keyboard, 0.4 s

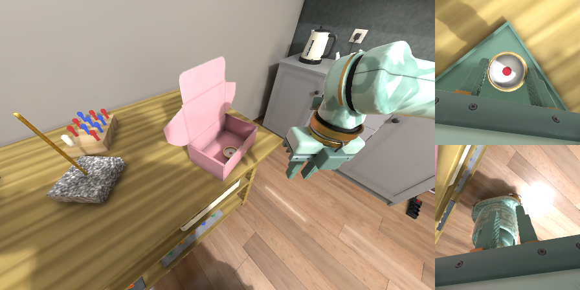R 188 288 188, -1 100 0, 100 1 1, 26. L -733 345 177, 5 95 31, 99 0 -14, 57. Base. Head 0 46. Camera 428, 0 72 69, 100 0 0

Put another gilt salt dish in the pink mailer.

L> d66 r38 s14 k3 q8 l1 x5
